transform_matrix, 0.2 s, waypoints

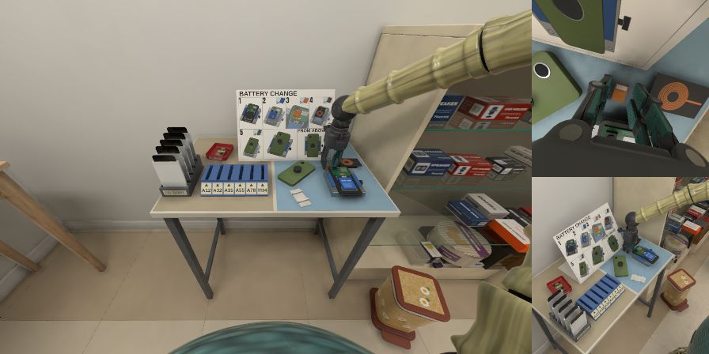R 746 -359 23, 6 -2 -100, -14 -99 1, 36. Base. Camera 136 -11 468, 77 -10 -63, -12 -99 0
matrix: 0.989 -0.138 0.059 0.746 -0.138 -0.990 -0.016 -0.359 0.060 0.008 -0.998 0.023; gripper: 0.036
base: 0.000 0.000 0.000

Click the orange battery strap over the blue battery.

matrix: 0.988 -0.142 0.059 0.746 -0.141 -0.990 -0.016 -0.359 0.061 0.008 -0.998 0.019; gripper: 0.034
base: 0.000 0.000 -0.001
